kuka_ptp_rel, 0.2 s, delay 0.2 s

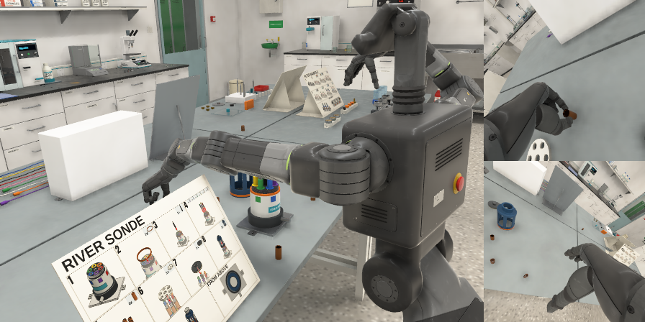R joints 110 82 -59 105 -90 101 -158, 382 -440 386, 0 0 -100, 100 0 0, 96, tips 15 -12 123, 21 106 124, 4 106 125, -13 107 122, -28 104 102. L joints 91 5 -123 26 83 -57 74, 731 215 37, 0 0 -100, -76 -65 0, 5, tips 15 -32 125, 15 -61 126, 7 -43 74, -10 -40 66, -21 -39 60. Torso joints 261. Base. Camera -345 830 626, 69 -64 -34, -69 -72 -3

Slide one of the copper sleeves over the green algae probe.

L: PTP_REL {A1 0.78, A2 0.36, A3 0.22, A4 0.72, A5 -0.02, A6 -0.52, A7 -0.08}
L: GRIP(0.0)
L: SET_thumb({thumb_x 0.3, thumb_y -1.9, thumb_z -0.3})
L: SET_index({index_x 0.1, index_y 1.2, index_z -0.4})
L: SET_middle({middle_x 0.0, middle_y -0.1, middle_z -1.0})
L: SET_ring({ring_x 0.0, ring_y 0.0, ring_z -1.1})
L: SET_little({little_x 0.0, little_y -0.1, little_z -1.2})
